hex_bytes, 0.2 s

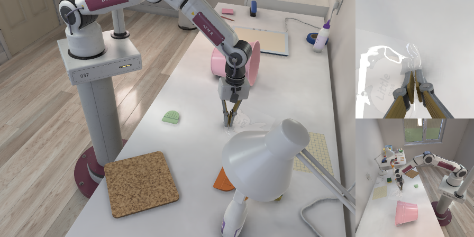R 206 725 777, 1 100 -7, -100 1 -6, 4. Camera 747, 1 68 74, 100 -2 0

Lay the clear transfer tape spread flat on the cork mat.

8067FC7948477FF821FFF
